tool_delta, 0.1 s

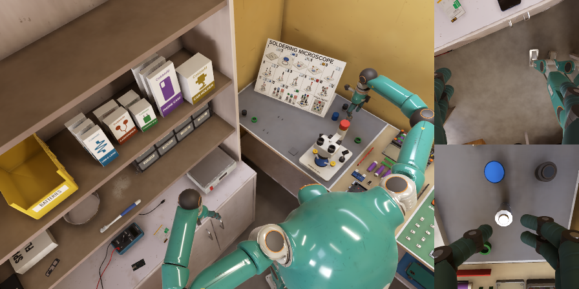R 562 1246 969, -1 100 -1, 72 1 69, 34, tips 0 -26 146, 12 25 147, -12 25 146. L -168 1146 387, 0 100 0, 94 0 33, 126, tips 0 75 145, 12 -74 147, -12 -74 147. Base. Camera 1350, -8 84 54, 100 9 0

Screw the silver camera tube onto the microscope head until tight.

R500499503500500500499t500500499i500500499m500500500 L500500500
